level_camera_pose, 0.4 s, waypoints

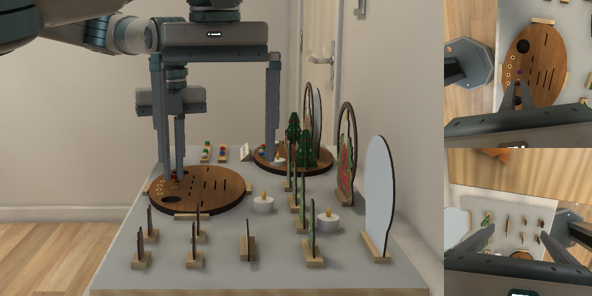R -10 167 644, -1 100 0, -100 -1 2, 128. L -99 285 941, 0 100 0, 97 0 24, 13. Camera 343, 0 24 97, 100 2 0
R498542411499600500400499502128 L475571485500600500597500524013

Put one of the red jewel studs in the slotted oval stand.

R498542411500600501400500501128 L475574485500600500597500524000
